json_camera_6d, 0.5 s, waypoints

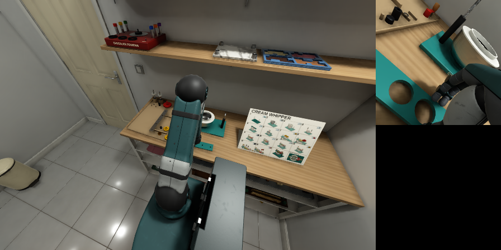R 54 127 929, 0 67 74, 29 -71 64, 39, tips 15 19 125, 21 71 125, 4 74 125. Base. Head -70 47. Camera 796, 0 -68 -73
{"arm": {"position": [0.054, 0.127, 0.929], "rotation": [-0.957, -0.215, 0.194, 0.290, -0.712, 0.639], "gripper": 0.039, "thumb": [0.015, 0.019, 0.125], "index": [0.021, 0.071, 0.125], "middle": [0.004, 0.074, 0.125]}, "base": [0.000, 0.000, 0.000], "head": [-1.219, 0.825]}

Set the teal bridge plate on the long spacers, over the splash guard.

{"arm": {"position": [0.036, 0.055, 0.869], "rotation": [-0.968, -0.187, 0.165, 0.249, -0.722, 0.646], "gripper": 0.024, "thumb": [0.017, 0.045, 0.118], "index": [0.021, 0.056, 0.121], "middle": [0.004, 0.065, 0.123]}, "base": [0.000, 0.000, 0.000], "head": [-1.218, 0.825]}
